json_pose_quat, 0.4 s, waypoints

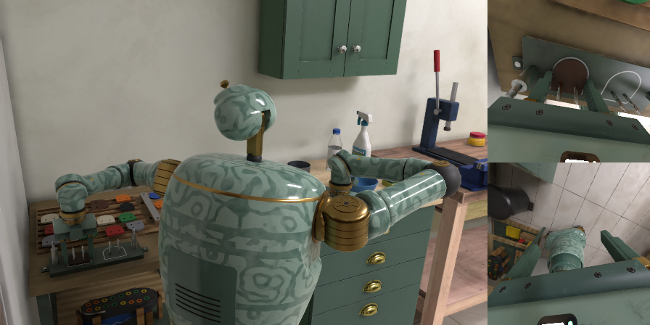R 433 -129 935, 0 0 -100, 0 -100 0, 110. L -56 482 887, -1 0 -100, 81 -58 0, 57. Base. Camera -772 -454 1564, 83 46 -33, 49 -87 2
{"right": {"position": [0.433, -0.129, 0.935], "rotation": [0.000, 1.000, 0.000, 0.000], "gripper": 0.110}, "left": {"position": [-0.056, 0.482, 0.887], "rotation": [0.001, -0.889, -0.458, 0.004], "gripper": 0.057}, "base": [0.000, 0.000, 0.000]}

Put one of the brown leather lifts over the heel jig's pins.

{"right": {"position": [0.433, -0.129, 0.936]}, "left": {"position": [-0.057, 0.482, 0.886], "gripper": 0.072}}
